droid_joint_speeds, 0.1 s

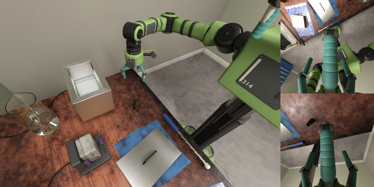R joints 39 79 -32 107 89 -100 10, 391 -407 1069, -4 8 -100, 24 -97 -9, 102. L joints 156 -2 -113 57 158 -110 57, 349 -27 1457, 0 0 -100, 0 -100 0, 102. Torso joints 835. Camera 657 10 1552, -37 -50 -79, -84 53 6

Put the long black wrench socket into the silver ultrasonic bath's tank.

[0.25, -0.50, -0.44, 0.04, -0.50, 0.00, -0.07, 0.00, 0.00, -0.01, 0.00, -0.01, 0.00, -0.01, 0.00, 0.00, -0.001]
